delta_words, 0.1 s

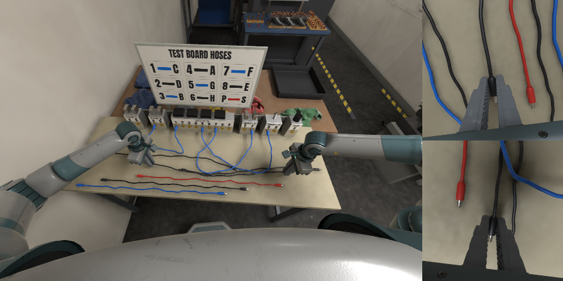R 370 724 301, 0 100 0, 4 0 100, 12. L -306 724 347, 0 100 0, -18 0 -98, 12. Base. Head -5 56. Camera 764, 0 83 56, 100 0 0

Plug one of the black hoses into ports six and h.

R up 60 away 19 ccw 5 close 12 L right 17 up 60 away 18 cw 5 close 12 B500500500
